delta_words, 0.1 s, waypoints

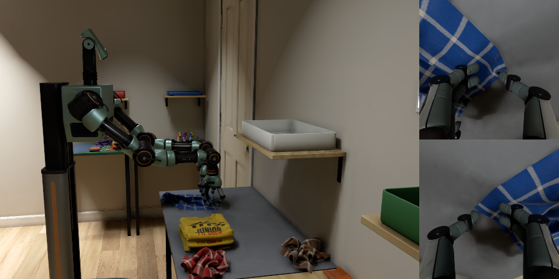R 24 622 1706, 4 100 8, -84 0 53, 32, tips 0 -25 145, 12 24 147, -12 24 147. L 0 622 1876, 6 100 -7, 78 0 63, 32, tips 0 25 145, 12 -24 147, -12 -24 147. Base. Camera 1413, 0 18 98, 100 -1 0

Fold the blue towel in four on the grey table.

R down 4t500500500i500500500m500499500 L down 4 tipaway 0 close 1t500500500i500499500m500501500 B500500500
